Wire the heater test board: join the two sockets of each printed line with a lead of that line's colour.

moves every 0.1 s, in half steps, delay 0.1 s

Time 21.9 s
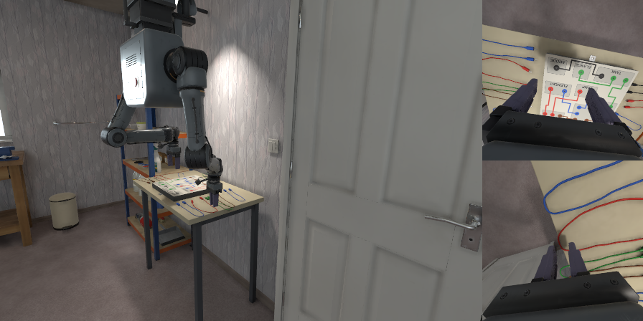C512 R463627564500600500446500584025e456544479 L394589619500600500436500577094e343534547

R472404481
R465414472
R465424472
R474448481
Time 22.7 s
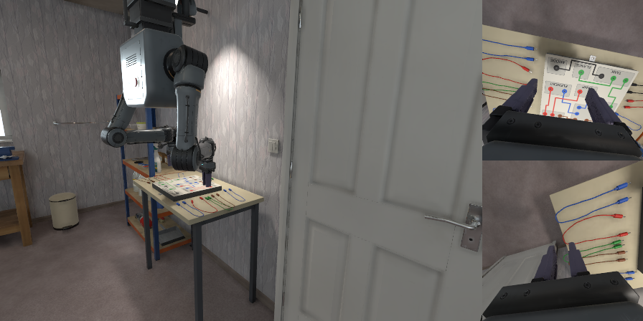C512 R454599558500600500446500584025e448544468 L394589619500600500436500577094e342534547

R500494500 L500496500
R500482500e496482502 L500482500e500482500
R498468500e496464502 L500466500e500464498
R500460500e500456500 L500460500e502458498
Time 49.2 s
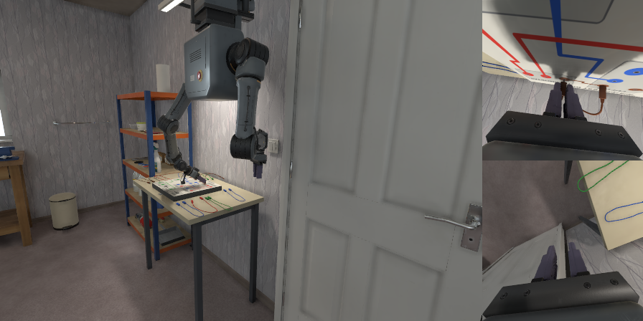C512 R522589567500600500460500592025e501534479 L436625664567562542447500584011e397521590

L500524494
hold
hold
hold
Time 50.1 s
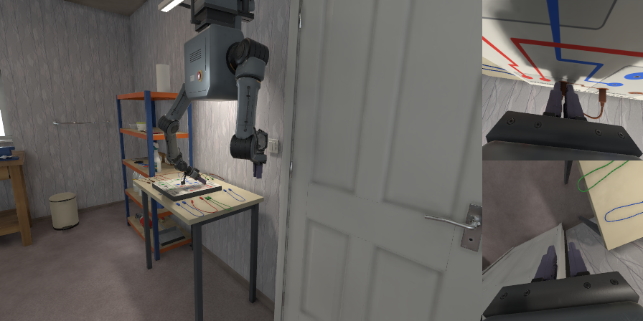C512 R522589567500600500460500592025e501534479 L436627664565563541446500584011e398521590

hold
L502498500500500500514
hold
hold
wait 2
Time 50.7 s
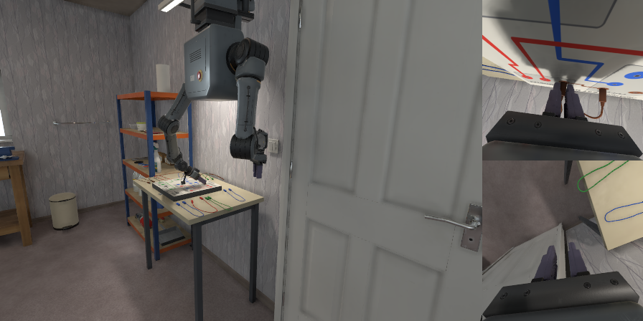C512 R522589567500600500460500592025e501534479 L436626664565563541446500584020e398521590

hold
R502502496 L496496498
R508508471502498504500 L486466493
R515516443502494508500 L475432483
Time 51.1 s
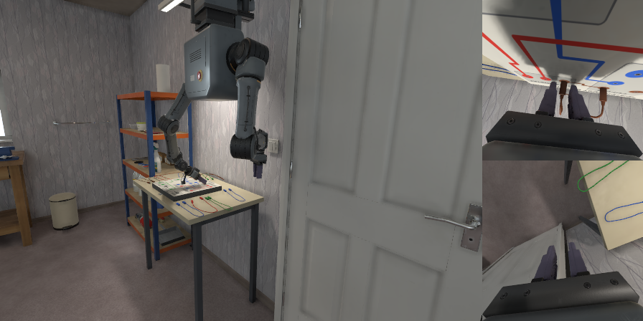C512 R522589566500600500460500592025e501534479 L436626664565563541446500584025e397521590

R517520419500492506500 L473410480e468462430
R521520413502492504500 L487400483500502500500
R523516417500492502500 L527416478496512506500
R516512431498492500500 L566438468495522516500
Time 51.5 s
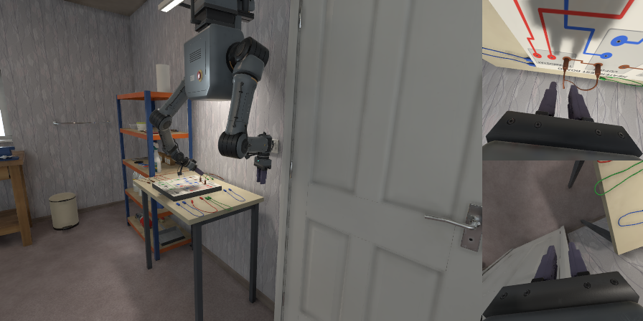C512 R526593550495600502455497589025e489530470 L432607660565564541447500585025e391513576

R512506463 L592460465495528520500
L600480460495530522500
L600498458497532524500
L598512454497532524500
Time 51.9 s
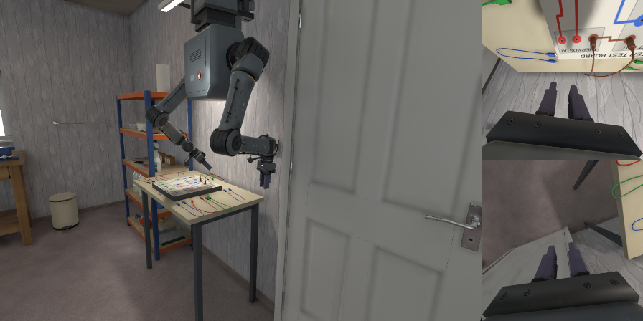C512 R529595541495600501452497588025e485528465 L449598652561575526465497593025e389510572

L593524449500534526500e527530520
R500500500 L589530445502536528500
L585530439504536530500
L580524435508536532500
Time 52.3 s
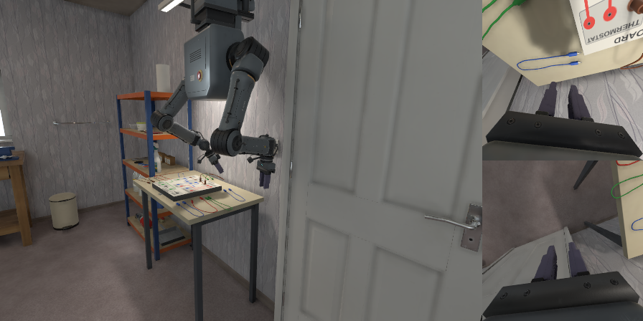C512 R529595541495600500452497588025e485528465 L471602641549586511491493599025e394516576

L572518432510538533500
L562510428512538535500
L548500429514536535500
L532494430516536535500
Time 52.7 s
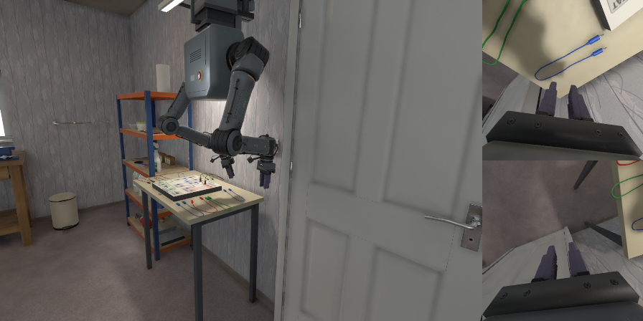C512 R529595541495600500452497588025e485528465 L487606626528596506523487596025e400521580

L512488435516532533500
L499486442514526531500
L487488445516524529500
L471490448518524531500
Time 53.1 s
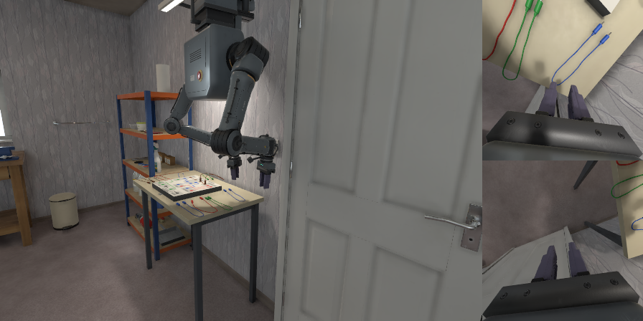C512 R529595541495600500452497588025e485528465 L491604613508599513547485587025e402523609

L451498455518524535500
L437522458520524537500e567506544
L428546462522524537500e557514509
L424560472518520533500e545520487
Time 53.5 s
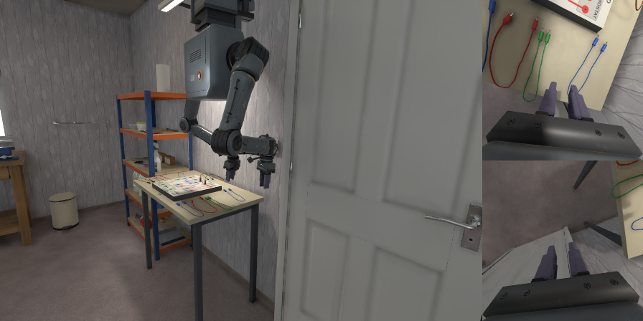C512 R529595541495600500452497588025e485528465 L481605602484594531568488572025e419523632

L429564480516514529500e531520474
L437552488513510523500
L450536493509508518500
R500500500 L462520498507506514500
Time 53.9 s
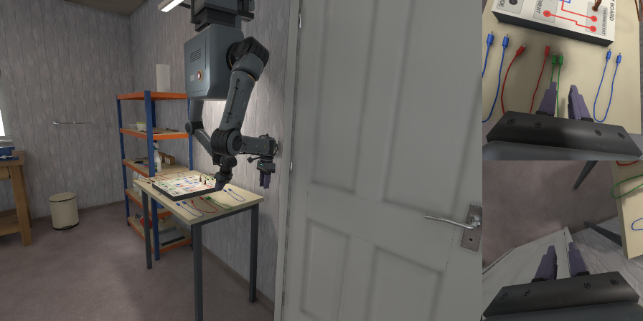C512 R529595541495600500452497588025e485528465 L466616598470584545578495563025e426526628

L470510500505504510500
L476504499504502508500
L478502499504502508500
hold
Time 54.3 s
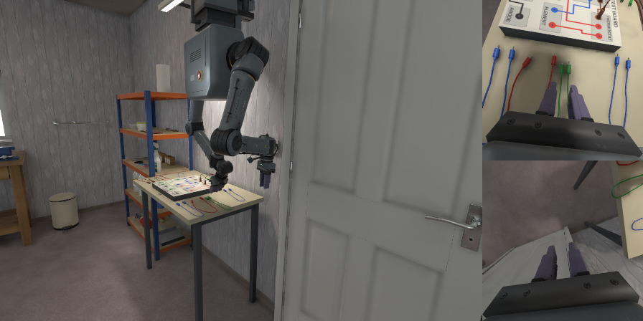C512 R529595541495600500452497588025e485528465 L458620598464578551580499559025e427527626

L498500500
hold
hold
hold
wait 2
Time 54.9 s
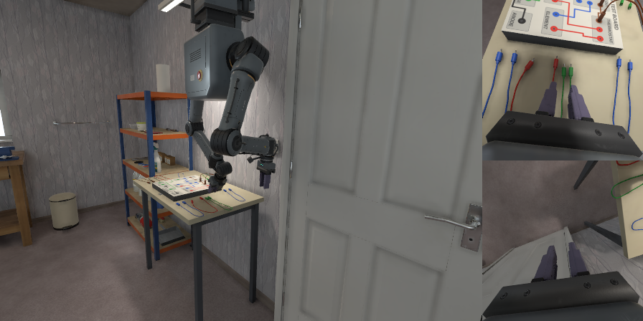C512 R529595541495600500452497588025e485528465 L456620598462577552581500559025e427528625

hold
L479512525504498504497
L459524550510494507500
L453530557519490515500
L461534546523486519500
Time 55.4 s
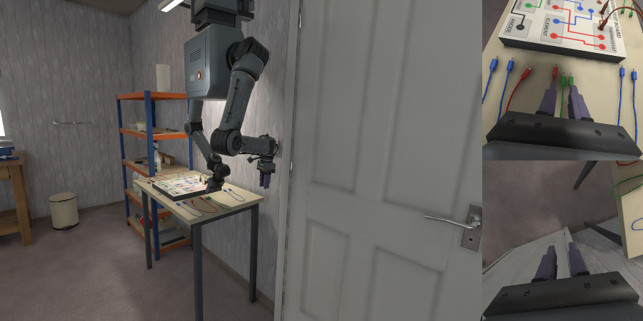C512 R529595541495600501452497588025e485528465 L450624605457572555579500561025e425527626

L477534525519488515500
L489532511513494509500
L498528504
L500520502500500502500
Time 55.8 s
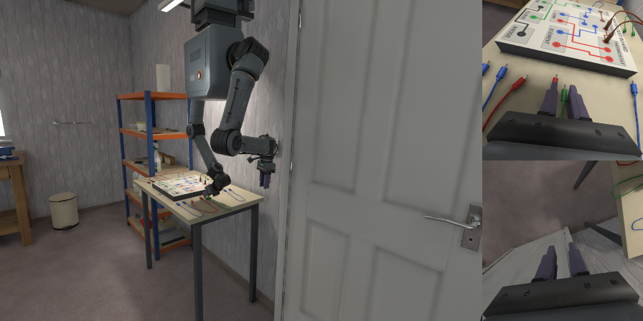C512 R529595541495600500452497588025e485528465 L445631610446560560574500567022e430531618

L500510502
L502504502
L506502504
L508500508
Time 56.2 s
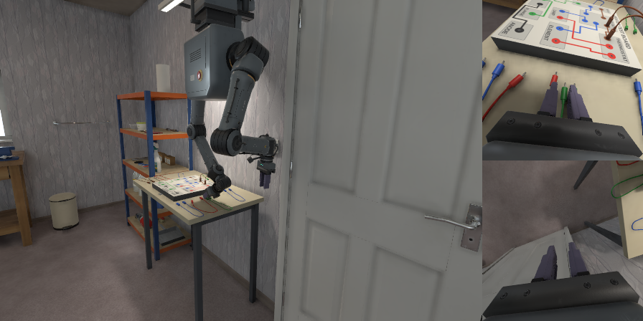C512 R529595541495600500452497588025e485528465 L446634611446559560574501567022e431531616

L506504506
L502508502
L498514498
L498520498
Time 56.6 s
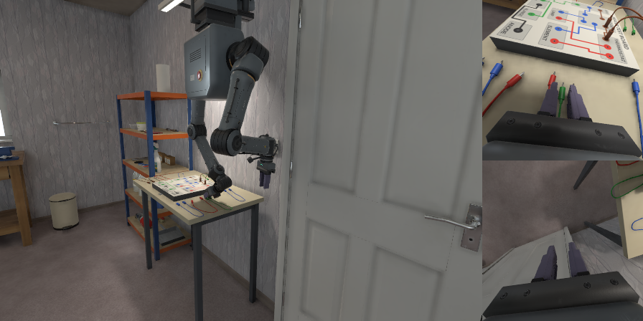C512 R528595541495600500452497588025e485528465 L446633611445558560574500567022e432531616

L502520502498500498500
hold
hold
hold
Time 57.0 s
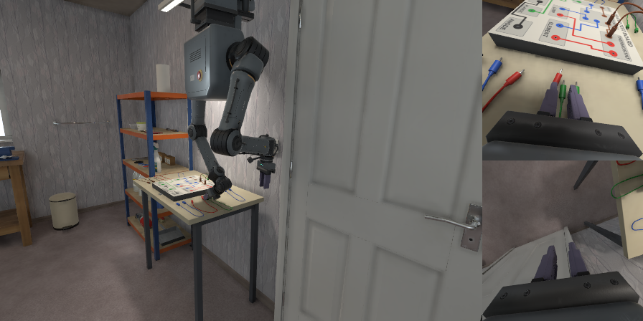C512 R529595541495600500452497588025e485528465 L446636611445558560574500567023e433532614

hold
hold
hold
L502502502500500498478
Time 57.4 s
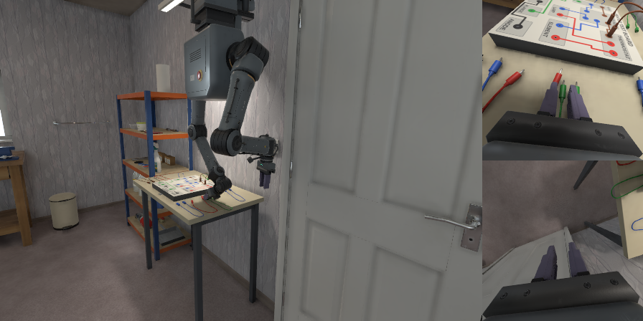C512 R529595541495600500452497588025e485528465 L446636611445559560574501567023e433532614

hold
hold
hold
hold
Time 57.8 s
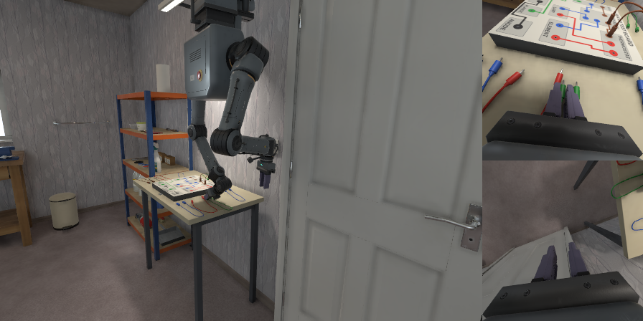C512 R528595541495600500452497588025e485528465 L446636611445559559574501567011e433532614

hold
hold
hold
hold
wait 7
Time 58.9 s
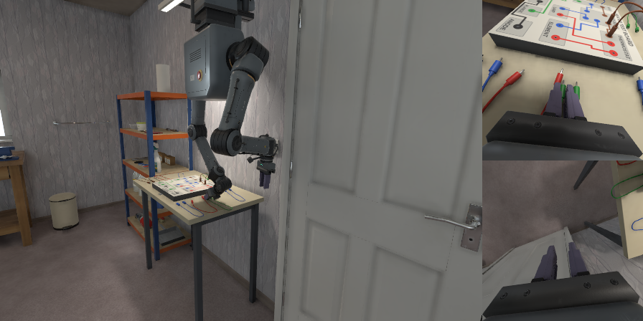C512 R529595541495600500452497588025e485528465 L446636611445559559574501567011e433532614

hold
L500500502e508500506
L500478502
L498450502
L488432505492500492500
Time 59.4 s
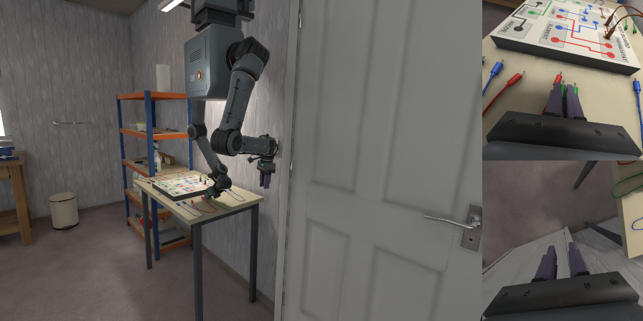C512 R529595541495600500452497588025e485528465 L446632611446559560574500567011e433532616

L484422505481500483500
L480418509473504476500
L478422509466510472500
L471432512464516470500
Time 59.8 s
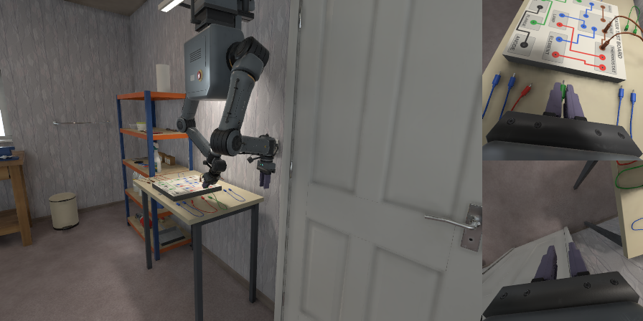C512 R529595541495600501452497588025e485528465 L443616613457576549576500565011e413522628

L463444514464520472500
L459458512467520476500
L459472510473516484500e528404605
L457482513477512489500e512418567
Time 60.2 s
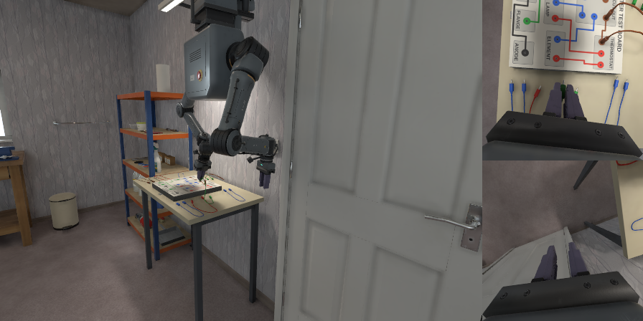C512 R528595541495600501452497588025e485528465 L436605615478591534584499555011e407500653

L452484509477512489500e495426544
L445484521473516486500e476414533
L428486528465520482500
L416490533461524480500
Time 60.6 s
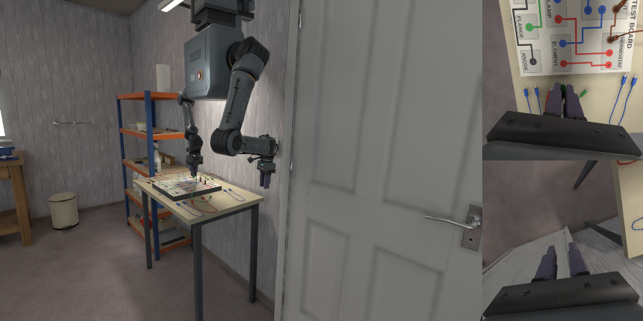C512 R529595541495600500452497588025e485528465 L425602618490598518589501546011e405482665

L412494533461526482500
L416496531459528486500
L420498529457528490500
L430498528457528492500
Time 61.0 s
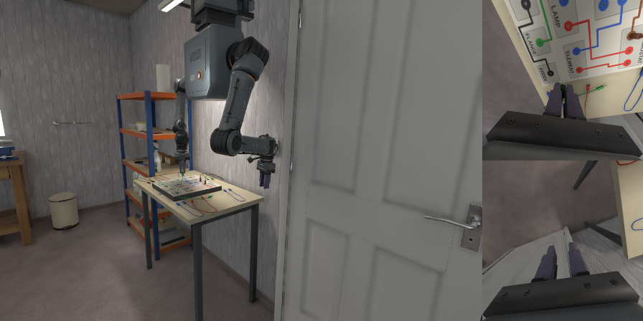C512 R529595541495600501452497588025e485528465 L404600626504599485597500524011e400463668

L437500526458528494500
L447504523460530496500
L457506521460530498500
L465510520464534502500
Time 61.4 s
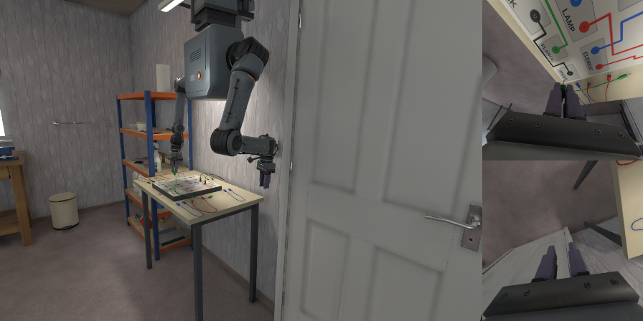C512 R529595541495600500452497588025e485528465 L391601632500589454600500501011e400462668

L469518516470538504500
L478540509480534503500
L488564505492530502500
L494568500498520500500
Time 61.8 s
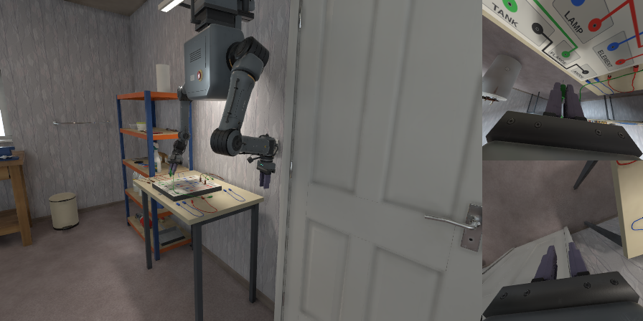C512 R529595541495600500452497588025e485528465 L385607635485578440597500475011e405474668

L498558500
L498542500
L500528500
L500516500
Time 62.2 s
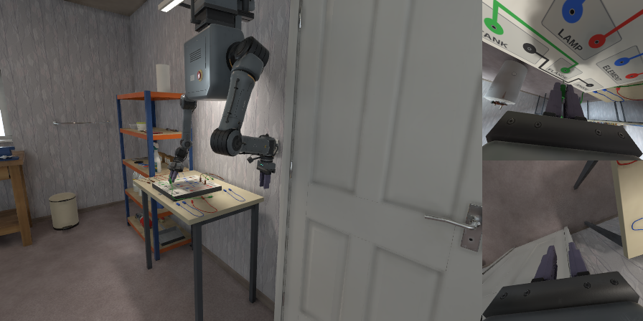C512 R529595541495600500452497588025e485528465 L384619635481578440595499470011e410488664

hold
hold
hold
hold
L500510500
